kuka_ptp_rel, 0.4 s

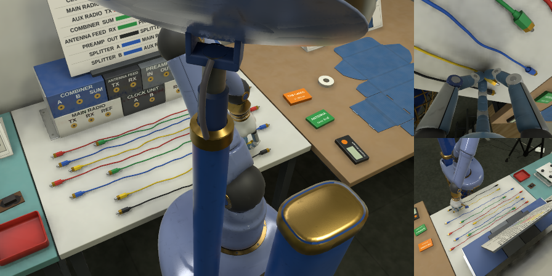R joints -15 37 -52 134 50 23 15, 337 -217 21, -1 -21 -98, -1 -98 21, 3, tips 0 -5 145, 11 5 145, -11 5 145. Torso joints 505. Base. Camera -390 350 1024, 59 -34 -73, -49 -87 2

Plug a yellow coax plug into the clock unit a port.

PTP_REL {A1 -4.56, A2 -2.09, A3 -5.09, A4 0.16, A5 -4.30, A6 2.69, A7 2.24}
GRIP(0.0)
SET_thumb({thumb_x 0.0, thumb_y 2.2, thumb_z -1.1})
SET_index({index_x -3.0, index_y -1.2, index_z -1.1})
SET_middle({middle_x 2.1, middle_y -1.1, middle_z -1.1})
